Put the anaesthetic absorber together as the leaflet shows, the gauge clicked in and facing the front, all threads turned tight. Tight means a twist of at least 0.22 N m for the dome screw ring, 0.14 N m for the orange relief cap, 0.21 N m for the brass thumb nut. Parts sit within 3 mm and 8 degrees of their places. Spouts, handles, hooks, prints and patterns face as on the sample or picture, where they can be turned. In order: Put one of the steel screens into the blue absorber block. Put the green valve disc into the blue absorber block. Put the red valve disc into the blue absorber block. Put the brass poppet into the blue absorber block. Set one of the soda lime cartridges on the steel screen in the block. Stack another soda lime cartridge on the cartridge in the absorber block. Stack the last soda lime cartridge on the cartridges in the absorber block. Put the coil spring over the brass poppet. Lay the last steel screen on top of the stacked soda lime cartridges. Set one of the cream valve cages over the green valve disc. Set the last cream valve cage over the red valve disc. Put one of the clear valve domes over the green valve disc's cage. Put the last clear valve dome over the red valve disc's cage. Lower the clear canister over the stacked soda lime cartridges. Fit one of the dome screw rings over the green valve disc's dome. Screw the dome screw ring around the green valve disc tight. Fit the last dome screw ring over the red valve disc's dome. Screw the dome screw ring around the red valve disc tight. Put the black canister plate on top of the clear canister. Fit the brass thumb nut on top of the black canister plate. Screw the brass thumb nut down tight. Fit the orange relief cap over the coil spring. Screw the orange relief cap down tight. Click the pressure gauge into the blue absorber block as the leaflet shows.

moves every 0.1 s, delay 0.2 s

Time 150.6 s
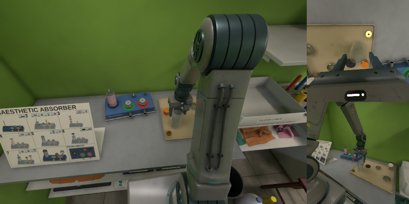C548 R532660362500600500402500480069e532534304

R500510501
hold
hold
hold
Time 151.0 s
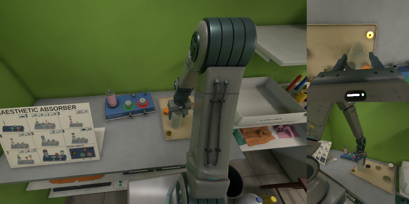C548 R532666362500600500402500480069e532536309

R501500500500500500460
R501500500500500500460
R500499500500500500460
R500500500500500500490
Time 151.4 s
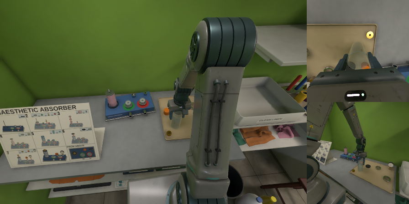C548 R532666362500600500402500480057e532536309

R499498500500500500490
R498491501500500500490
R493481502
R480472506
R466468510500499500500
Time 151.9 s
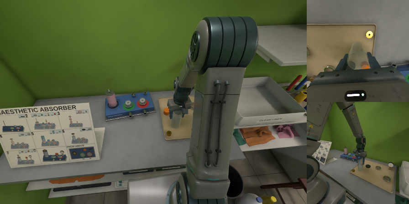C548 R532663362500600500402500480057e532536308

R456469514
R452471515500499500500
R451473516500499500500
R451473516
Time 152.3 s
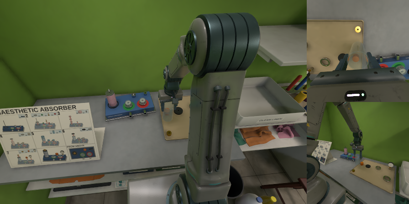C548 R517651367500600500402500479057e528533302

R450475516
R449475516500499501500
R449476516
R450476517500499500500
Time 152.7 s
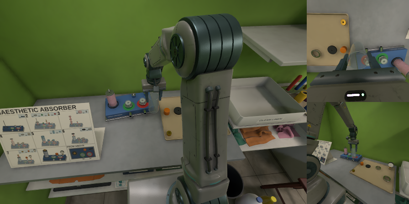C548 R497640373500600500402500478057e521534302

R449477517500499500500
R449478517
R449478516500499500500
R449478516
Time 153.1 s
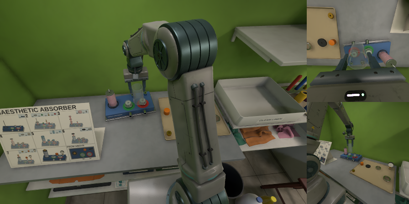C548 R476630379500600500403500476057e514537306

R448479517500499501500
R448481517500499501500
R449484517
R451489516501499500500
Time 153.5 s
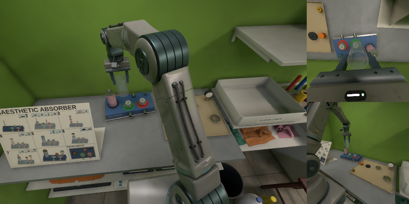C548 R455622386500600499403500476057e504544313

R462501513
R476512509
R490519504
R497520501
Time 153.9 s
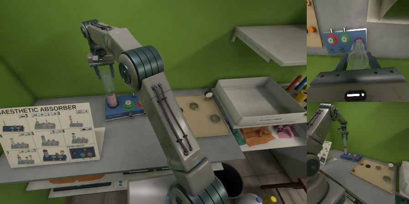C548 R437620391501600500403501475057e492557321

R500514500
R500506500
hold
hold
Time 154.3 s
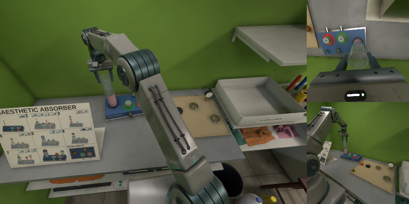C548 R435627391500600500403500474057e490560323

hold
R500501501
R500503502
R500504502
R500503501
R500502500
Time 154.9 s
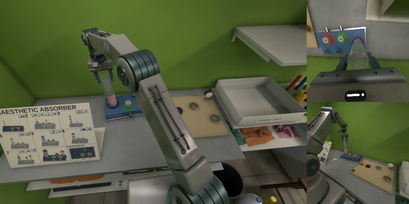C548 R435627392500600500403500474057e489560323

R500502499
R500502500
R500502500
R500504500
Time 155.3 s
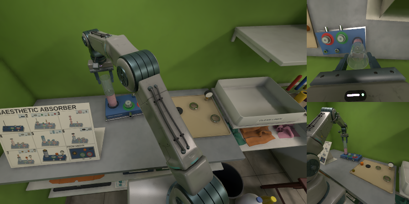C548 R435628392500600500403500474057e489561323

R501505500
R501506500
R501506500
R500506500499500500500
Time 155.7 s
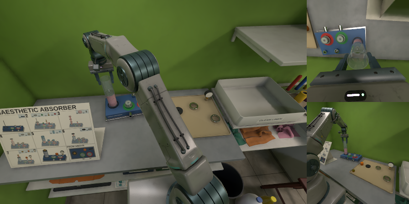C548 R435630392500600500403500474057e489561323

R499505501
R500505501
R500505501
R500506500499500500500
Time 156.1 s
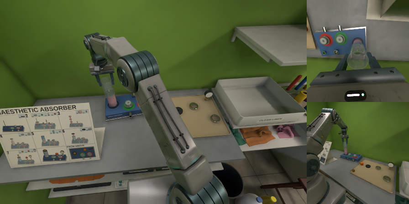C548 R435633392500600499403500475057e489562324

R500506500
R500506500
R500505500
R500506500
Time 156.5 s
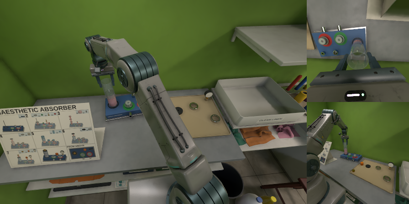C548 R435635392500600498403500475057e489563325

R500506500
R501506500
R501505500
R500506500
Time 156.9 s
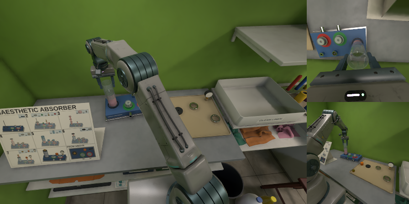C548 R434638392500600498403500474057e489564325

R500505500
R500506500
R500505500
R500506500
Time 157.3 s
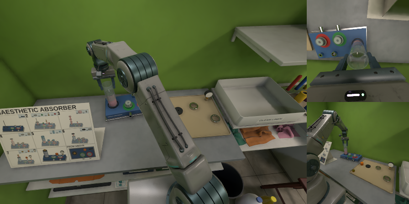C548 R435640392500600498403500474057e488564325

R500505500
R500506500
R500506500
R500506500
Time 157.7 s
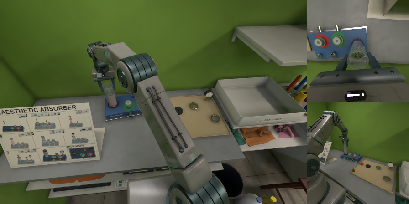C548 R435642392500600498403500474057e488565326

R500506500
R500506500
R500506500
R500505500
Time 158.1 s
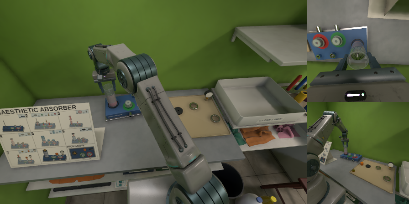C548 R435645392500600498403500474057e488565326

R500505500
R500505500
R500506500
R500506500
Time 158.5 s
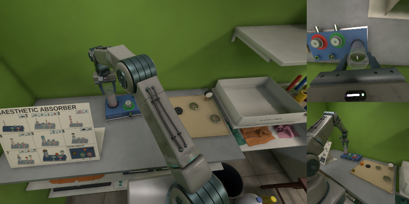C548 R435647392500600498403500474057e488566326

R500506500
R500506500
R500506500
R500506500
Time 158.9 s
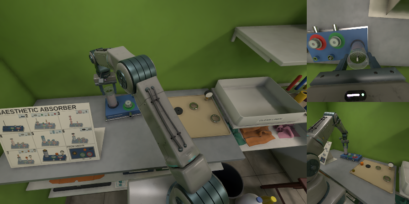C548 R435650392500600498403500474057e487566327

R500505500
R500504500
hold
R500502500
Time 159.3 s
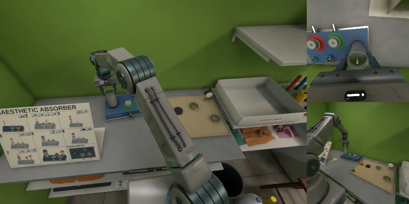C548 R435652392500600498403500474057e487567327

R500503500
R500503500
R500502500
R500502500
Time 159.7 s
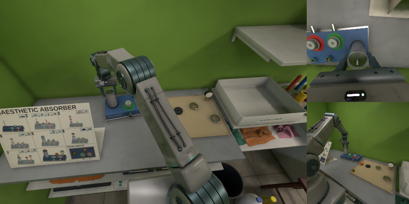C548 R435653392500600499403500474057e487567327

R500503501
hold
hold
R500501500500500500512
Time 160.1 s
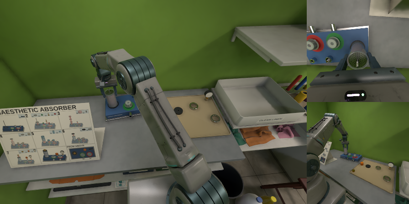C548 R434655392500600498403500474057e487568328

hold
hold
R501499500
R501498500
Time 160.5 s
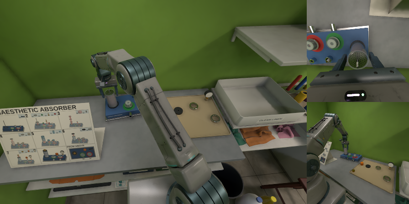C548 R435655392500600498403500474069e487568328

R501490500
R501480500
R508467500500498500500
R518458500500495500500
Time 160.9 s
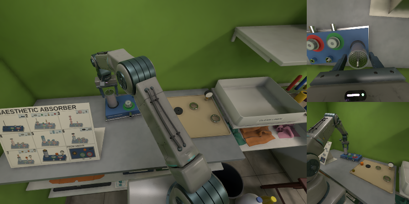C548 R435654392500600498403500474069e487567327

R533460501500491500500
R546469502500487500500
R555483502500486500500
R557492501500485500500
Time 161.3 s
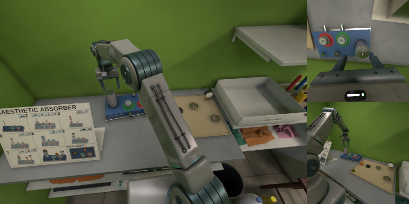C548 R442639393500600499405500468069e493560325

R558501501500485500500
R558506502500485500500
R558511502500486500500
R558513502501486500500
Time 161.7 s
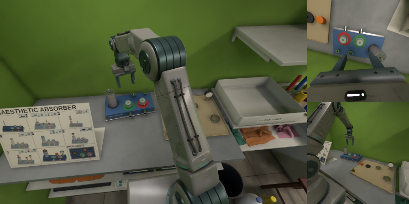C548 R464634394500600499414500449069e507550322

R557514501501485500500
R557515502500485499500
R556517502500485499500
R556518502500485500500
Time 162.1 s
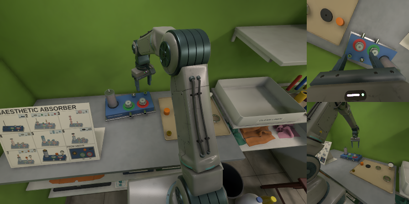C548 R488639395500600500426500432069e519545320

R556518501500485500500
R556519502500486500500
R555520502500486500500
R555520502501485500500
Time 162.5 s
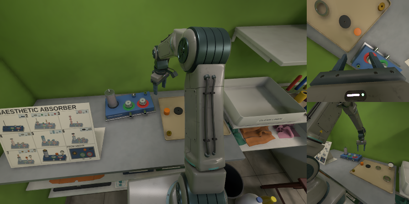C548 R511646396500600499443500418069e530545321

R555521501501485500500
R555521502500485500500
R554523502500485500500
R553524502500486500500
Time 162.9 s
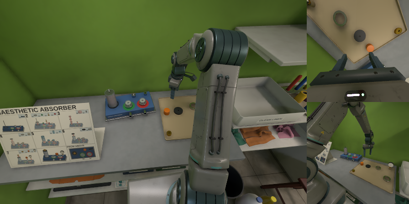C548 R533655397500600500461500408069e541547324

R551525501501487500500
R548526501501489500500
R536525501
R522522501500498499500
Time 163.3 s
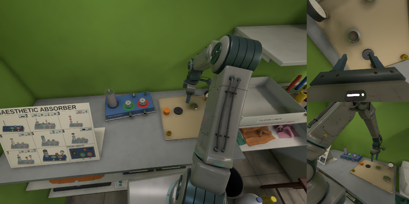C548 R555665398499600500480500402069e553553328

R509513501500499499500
hold
hold
hold
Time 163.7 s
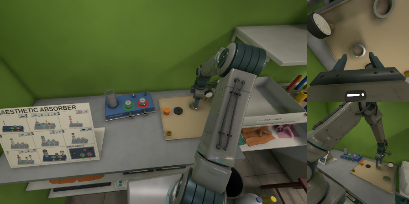C548 R566673399500600500486500401069e560558330

R500506499
R500512499
R500518499
R500520500
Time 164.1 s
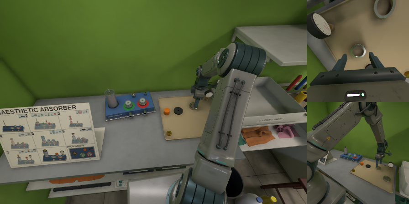C548 R566674399500600500486500401069e560559331

R500519500
R500515500
R500508500
R500503500
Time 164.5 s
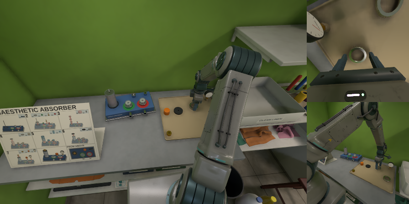C548 R566682398500600500486500401069e560563334

hold
hold
R500500500500500500460
R500500500500500500460
R500500500500500500460
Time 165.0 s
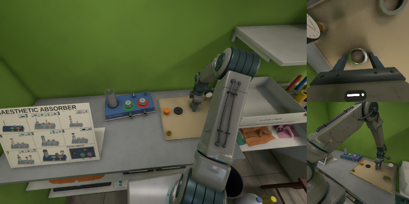C548 R566684398500600500486500401069e561564335

R500500500500500500490
R499495500500500500490
R498486500500500500490
R490476499500497500500
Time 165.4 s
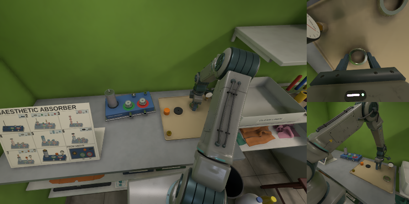C548 R566684398500600500486500401056e561564335

R478470498500493500500
R466470498500487500500
R460475497500483500500
R457481497500481500500
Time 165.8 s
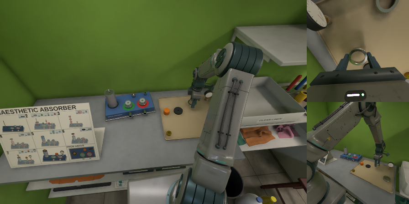C548 R560674398500600500493500400056e558559331

R456485497499481500500
R454487497499481500500
R454489497500481500500
R454490496500481501500
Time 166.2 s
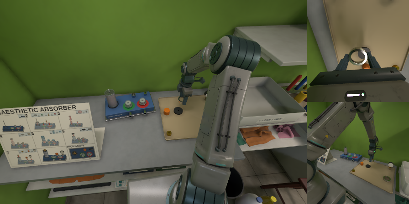C548 R542666396500600500519500402056e552553328

R454491496500481501500
R454492497500481500500
R453493498500481500500
R453493497500480500500
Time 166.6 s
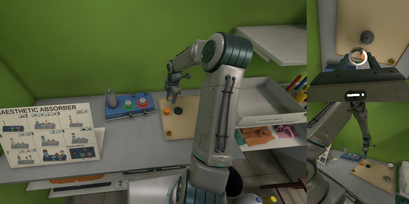C548 R524662395500600500545500411056e545551327

R454493497500480500500
R454494497500481500500
R453494497500481500500
R453495497500481501500
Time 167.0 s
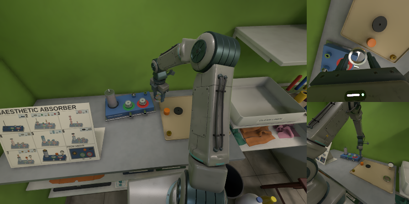C548 R504659393500600500568500427056e538551328

R454495497500481501500
R454496497500481500500
R453498497500481500500
R452499497501481500500
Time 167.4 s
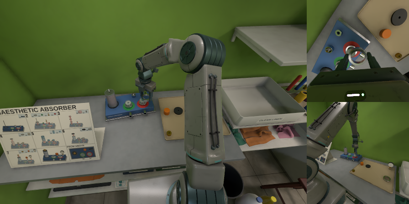C548 R485658392500600500585500448056e531553331

R453502497501483500500
R459505497500488501500
R470510497500494501500
R484510499
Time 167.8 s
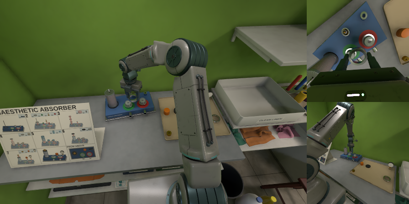C548 R466658390500600500596500471056e522557334

hold
R499501500500500500500
hold
hold
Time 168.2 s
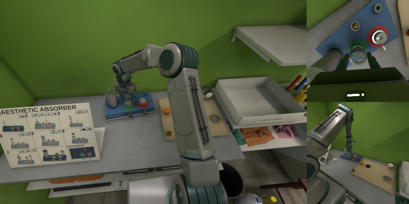C548 R460661389500600500596500474056e518561336

R500501500
R500503499499500499500
R499505499
R499506500
R500506501
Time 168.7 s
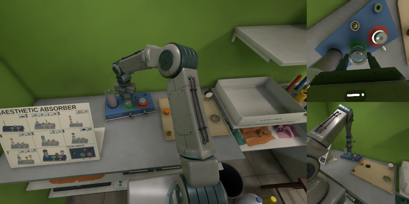C548 R460662389501600499597499474056e517562336

R501505500
R500505500
R500506500
R500506500
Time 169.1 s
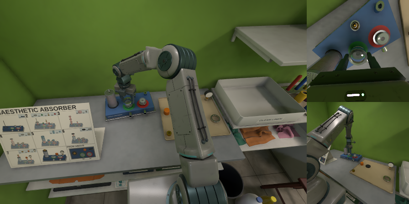C548 R460664389501600499597499474056e516563337

R500505500
R500503500
R500503500
R500503500
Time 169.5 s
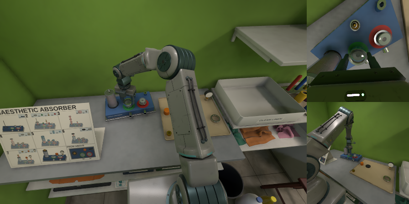C548 R460666389501600499597499474056e516564338

R500503500
R501503500
R501504500
R501504500
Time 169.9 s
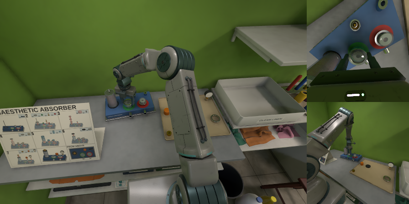C548 R460668389501600499597499474056e516565338

R500504500
R500503500
R500503500
R501502500
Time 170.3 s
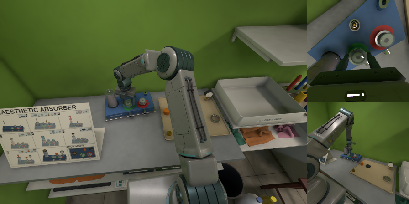C548 R460669389501600499597499474056e516565339

R500502500
R500502500
hold
hold
R500501500500516500500
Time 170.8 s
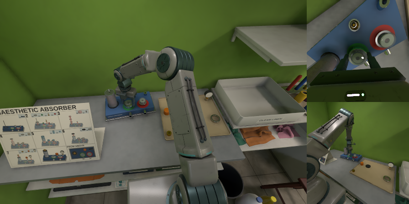C548 R460670389501600499597499474056e516566339

R500501500500533500500
R500501500500547499500
R500501500500554499500
R500501500500558499500
